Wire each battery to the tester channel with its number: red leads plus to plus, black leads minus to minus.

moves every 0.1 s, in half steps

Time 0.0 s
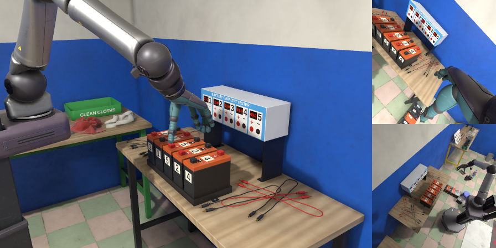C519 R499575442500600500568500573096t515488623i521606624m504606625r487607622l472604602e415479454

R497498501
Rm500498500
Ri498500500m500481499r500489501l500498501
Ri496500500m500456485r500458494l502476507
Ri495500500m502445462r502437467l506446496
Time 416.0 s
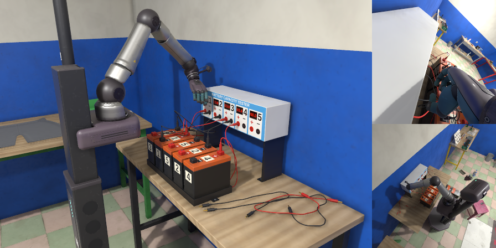C519 R516605623504600497536495407012t517528606i517565608m507544574r490540566l478539560e459502592

R393516629500484515500
R403536631501480513500
R413556628502476510500
R429582622504472506500
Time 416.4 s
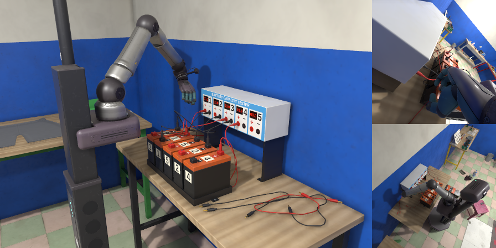C519 R501610644498600497546498411012t517528606i517565608m507544574r490540566l478539560e457507602

R442602612506470502500e500574578
R455622601508470497500e501584579
R466634590509472493500
R475644579508474491500
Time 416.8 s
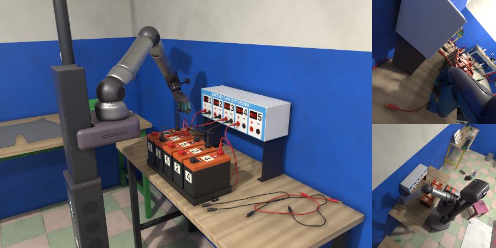C519 R495626658498600499558500418012t517528606i517565608m507544574r490540566l478539560e456519614

R479648569508478491500
R482646558508484491500
R485636546508492491500e490608559
R487612531e495594543
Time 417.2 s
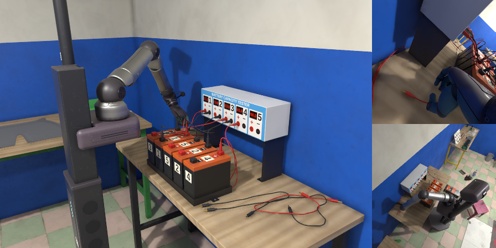C519 R492652670504600503565500424012t517528606i517565608m507544574r490540566l478539560e454535626

R490586519504498495500
R494556508
R497532503
hold
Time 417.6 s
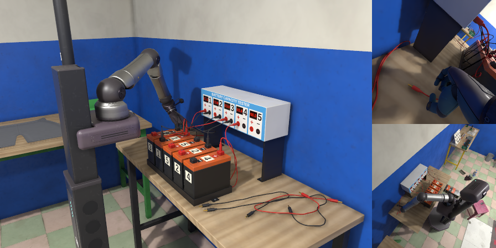C519 R491661672505600504566500425012t517528606i517565608m507544574r490540566l478539560e454545630

hold
hold
hold
R510516507
R522536514500498500500
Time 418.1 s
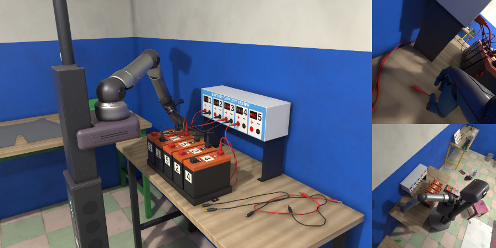C519 R491662673505600504566500425012t517528606i517565608m507544574r490540566l478539560e454546630

R531562520
R531576520
R522572514502498501500
R514558508
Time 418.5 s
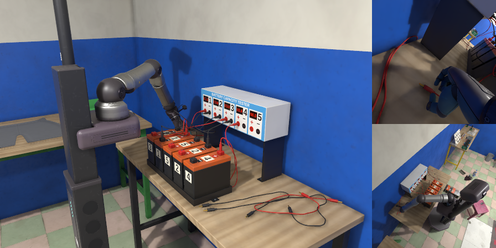C519 R496673676505600504567500425012t517528606i517565608m507544574r490540566l478539560e455558632

R506534502
hold
hold
R499502497
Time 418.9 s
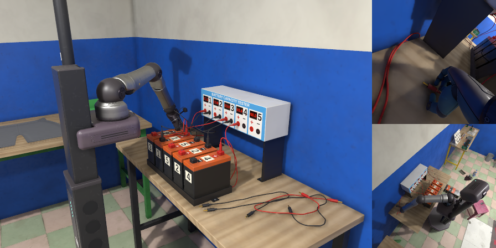C519 R496677676505600505567500426012t517528606i517565608m507544574r490540566l478539560e455562632

R499500497
hold
Rt500505500i500496500
hold
Ri500495500
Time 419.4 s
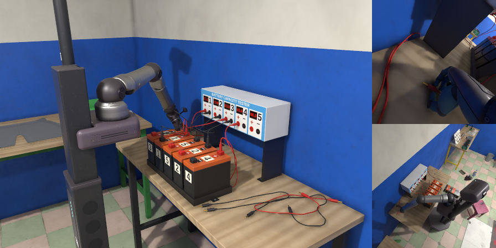C519 R496677676505600505567500426006t517532606i518562607m507544574r490540566l478539560e455563632

Ri500496500
Rt500501500i500496500
Rt500502500i500496500
Rt500503500i500496500
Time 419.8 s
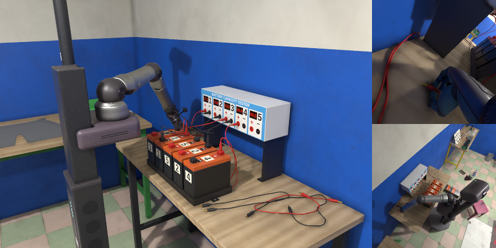C519 R496677676505600505567500426003t517533606i518559608m507544574r490540566l478539560e455563632

Rt500502500i500500501
R499500497t501508496i501492496m500500499r500500499l501500499
Rt503517490i504484489m500500497r500500497l501500497
R499502497t503523484i505478483
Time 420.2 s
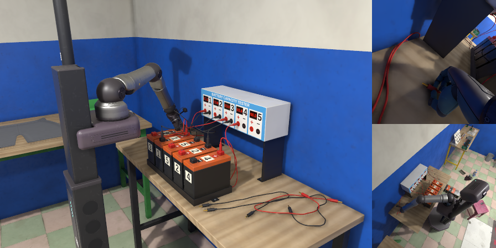C519 R496677676505600505567500426000t518536605i519557607m507544572r490540564l479539558e455563632

Rt504521486i505480485m500500497r500500497
Rt503522486i505478484m500500497r500500497l500500498
Rm500500497l500500498
Rm500500497r500500497l501501498
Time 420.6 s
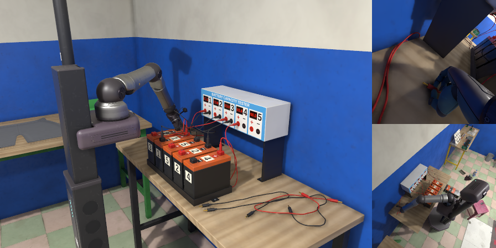C519 R496677676505600505567500426000t518537605i519557607m507544569r490540561l479540555e455563633

Rm500500497r500500497l501501498
hold
R501502498m500500497r500501498l500500498
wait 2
Rm500501498r499501499l500501499
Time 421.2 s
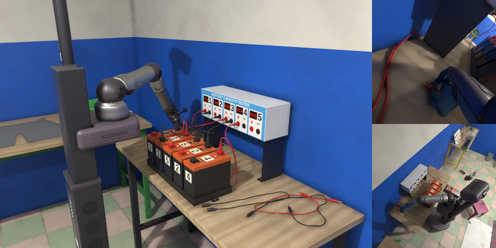C519 R496677676505600505567500426000t518537605i519557607m507544563r490541557l479541552e455563633

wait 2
R499490497r500501499l500501499
R499476497
R500450496500496500500
R500420494498492499500
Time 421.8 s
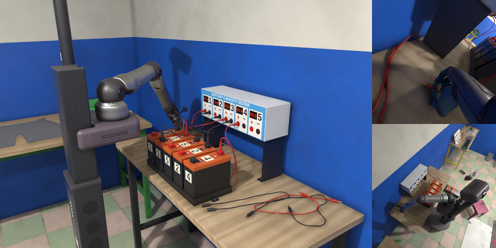C519 R496674676505600505567500426000t517537605i519557607m507545563r490542556l478542551e455560632

R502386486496486500500
R503362477490480504500
R505346467482474507500e503378462
R507342462471472512500e505390457
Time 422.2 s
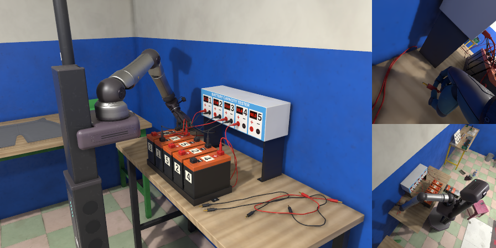C519 R496655674503600501574498433000t517537605i519557607m507545563r490542556l478542551e454543629

R507346457463470515500e505406457
R508350456458470517500e500420459
R504354454456470516500e496430464
R503358451452470517500t503521486i505477482r500501499
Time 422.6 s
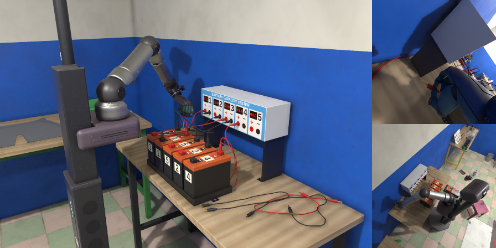C519 R498632667497598481584492447000t517537605i519557607m507545563r490542556l478542551e455528622

R502362449451470514500
R501366446449468513500
R498370443445468512500
R495374439443466511500
